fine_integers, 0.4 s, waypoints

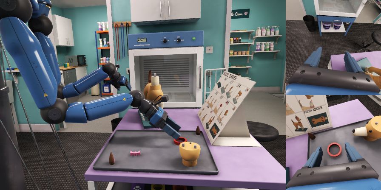R 629 -250 54, 68 -36 -64, -47 -88 0, 73. L 519 317 158, 47 60 -64, 79 -62 0, 73. Base. Camera 286 -963 393, 26 94 -22, 96 -28 -4
62909,-25017,5424,25968,-6540,12119,7286,51915,31651,15788,-23003,-11190,-10708,7303,0,0,0

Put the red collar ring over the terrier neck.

64116,-25627,2476,25979,-6517,12123,7286,51870,31641,15803,-23001,-11192,-10710,7303,-1,12,-2
